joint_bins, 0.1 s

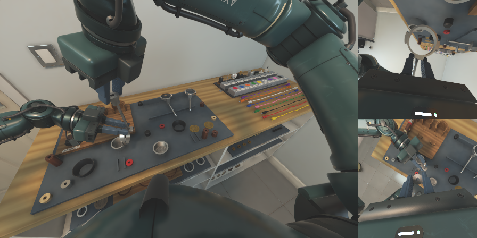R joints 110 11 -71 106 -85 84 43, 351 101 317, 28 40 -87, 85 -53 2, 24. L joints 84 70 -95 114 -34 46 103, 401 132 151, 0 -90 -43, 100 0 1, 20. Torso joints 385. Base. Camera 111 -12 457, 71 -10 -70, -14 -99 0

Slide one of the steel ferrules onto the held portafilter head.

127 126 126 121 126 127 123 1 128 128 128 128 128 128 128 0 128 128 128 128
